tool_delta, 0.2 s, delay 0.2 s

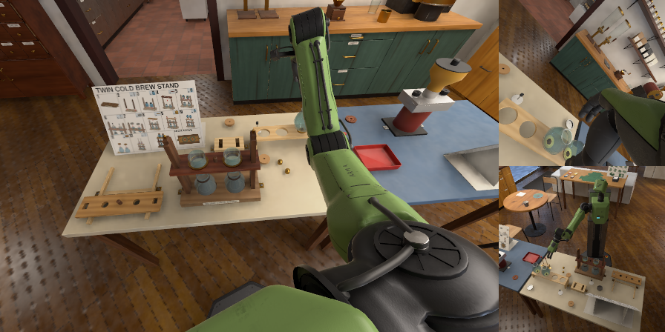R 173 347 623, 28 96 0, 1 0 100, 70, tips 15 4 124, 24 89 125, 6 89 126, -10 40 66. Base. Head -25 52. Camera 685, 0 79 61, 100 0 0

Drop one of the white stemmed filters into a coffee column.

R500500500t500500500i500500500m500500500r500500500 B599498477
